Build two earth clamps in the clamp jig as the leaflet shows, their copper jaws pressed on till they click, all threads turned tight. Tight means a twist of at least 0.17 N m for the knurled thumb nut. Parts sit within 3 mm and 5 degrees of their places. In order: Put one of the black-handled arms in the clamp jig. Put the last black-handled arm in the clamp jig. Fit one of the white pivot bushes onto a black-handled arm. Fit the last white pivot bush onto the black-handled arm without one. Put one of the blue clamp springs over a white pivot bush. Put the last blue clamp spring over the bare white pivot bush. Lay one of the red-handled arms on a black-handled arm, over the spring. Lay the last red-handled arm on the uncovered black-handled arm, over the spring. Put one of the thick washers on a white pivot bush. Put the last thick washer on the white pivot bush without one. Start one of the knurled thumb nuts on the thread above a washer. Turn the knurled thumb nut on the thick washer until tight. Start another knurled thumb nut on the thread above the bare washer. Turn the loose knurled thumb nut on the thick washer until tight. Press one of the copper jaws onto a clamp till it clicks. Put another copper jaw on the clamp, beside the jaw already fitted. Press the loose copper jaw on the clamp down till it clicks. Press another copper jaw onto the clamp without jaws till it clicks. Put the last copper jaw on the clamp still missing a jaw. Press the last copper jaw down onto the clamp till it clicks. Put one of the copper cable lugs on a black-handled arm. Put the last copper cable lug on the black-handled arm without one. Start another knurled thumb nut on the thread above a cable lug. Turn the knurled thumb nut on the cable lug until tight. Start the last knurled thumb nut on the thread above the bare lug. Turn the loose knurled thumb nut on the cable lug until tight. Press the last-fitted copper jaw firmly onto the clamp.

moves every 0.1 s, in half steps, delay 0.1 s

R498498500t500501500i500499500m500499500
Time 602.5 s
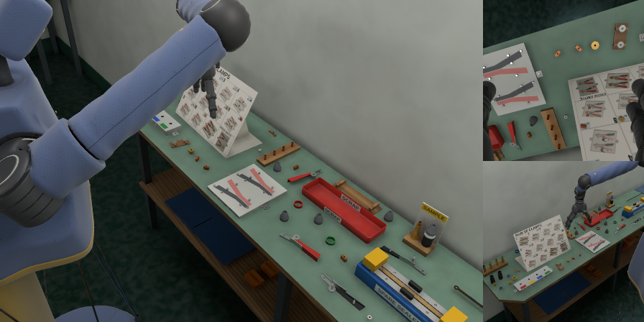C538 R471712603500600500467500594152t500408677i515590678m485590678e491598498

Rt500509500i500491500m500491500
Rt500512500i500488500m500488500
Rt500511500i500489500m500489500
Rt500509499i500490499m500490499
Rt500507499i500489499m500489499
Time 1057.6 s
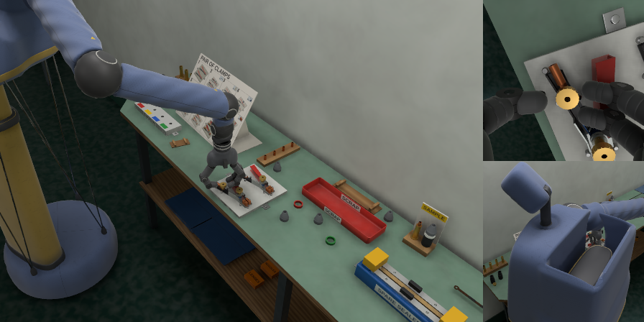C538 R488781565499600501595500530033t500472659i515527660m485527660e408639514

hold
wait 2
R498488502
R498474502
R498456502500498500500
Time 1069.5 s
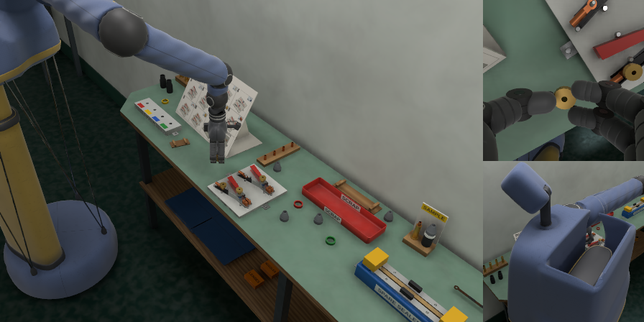C538 R485767589500600501501501400013t500481659i515517661m485516660e426614524

R599496473498506498500e539506539
R592498495498504498500
R570516506498504498500e562496564
R546534504e562486568
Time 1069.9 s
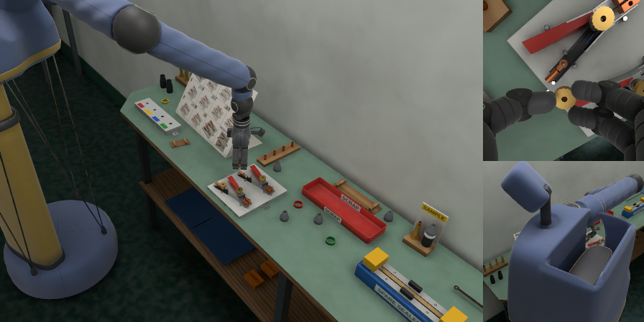C538 R508769583500600501497501400013t500481659i515517661m485516660e436614533

R522534503e550490556
R504524502e533494539
R496510500
hold
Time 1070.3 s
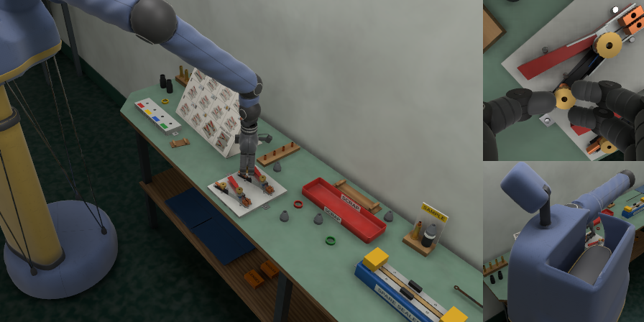C538 R511775584500600501496501400013t500481659i515517661m485516660e442612541

hold
hold
R498498500
hold
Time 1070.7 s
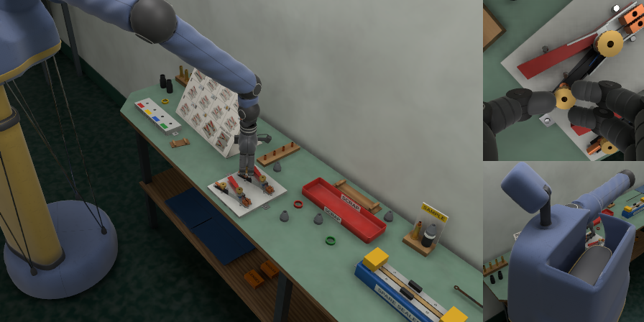C538 R511775584501600501496501400013t500481659i515517661m485516660e442612541

R496498500
R494502500
R494504500e517498519
R496504500e517496521
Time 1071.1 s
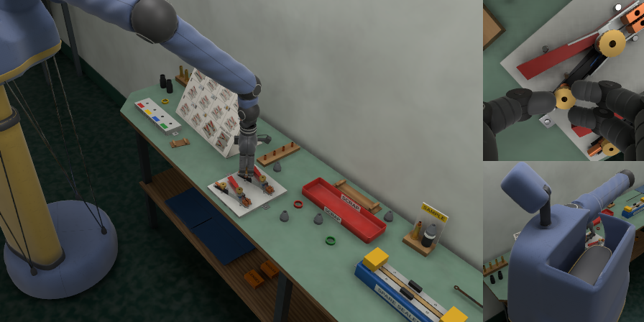C538 R510776584501600501497501400013t500481659i515517661m485516660e443612542

R496504500e515498520
R496502500
hold
hold
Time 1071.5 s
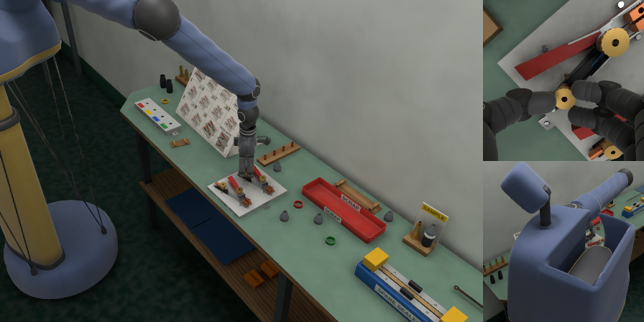C538 R510778584501600501496501400013t500481659i515517661m485516660e444611543

R496496498t500504499i500495497m500495497
hold
R496500500
R496502500
R498504500
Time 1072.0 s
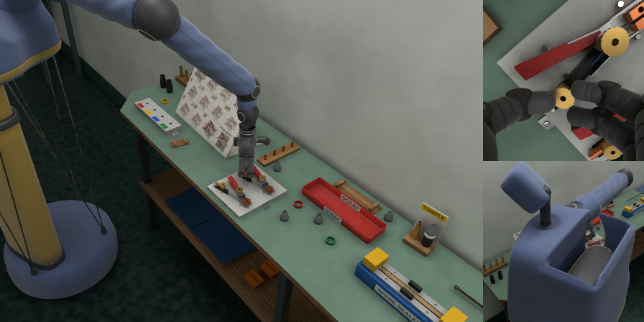C538 R510778584501600501496501400013t500480660i515516660m485514659e444611543

R498506498m500498499
R496504498
R496502498
hold
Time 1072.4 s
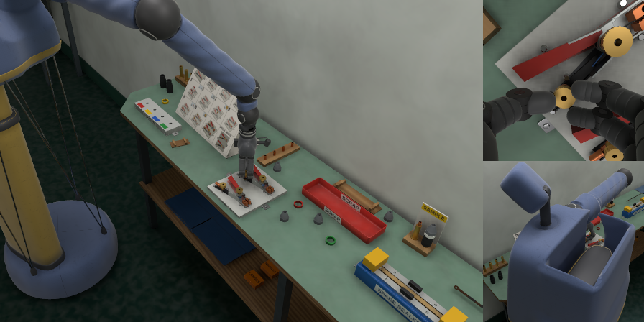C538 R510779584501600501496501400013t500481659i515517660m485515659e444612544

hold
R496502500500524500500t500505498i500494497m500496498
R498502500500552500500
R498502500500572500500
